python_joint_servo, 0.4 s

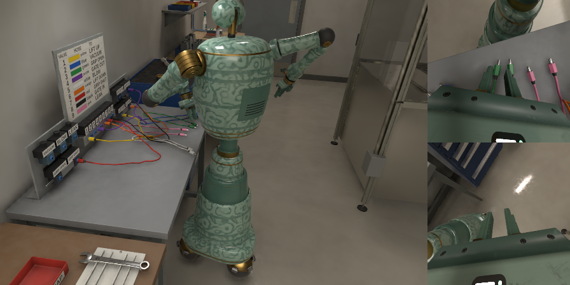R joints 64 146 -120 138 86 -14 -14, 106 -482 153, 49 0 -87, 1 -100 0, 26. L joints 47 20 -73 98 113 -117 -54, 284 37 46, -44 -11 -89, -25 97 0, 26. Torso joints 420. Base. Camera -1145 1042 827, 68 -56 -47, -61 -79 5
right.servo_j([1.124, 2.541, -2.092, 2.406, 1.509, -0.246, -0.253])
right.gripper.move(0.026)
left.servo_j([0.815, 0.356, -1.273, 1.718, 1.972, -2.050, -0.939])
left.gripper.move(0.026)
torso.move(0.420)
base.move(0.000, 0.000, 0.000)

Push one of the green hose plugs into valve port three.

left.servo_j([0.755, 0.327, -1.265, 1.633, 1.891, -2.009, -1.026])
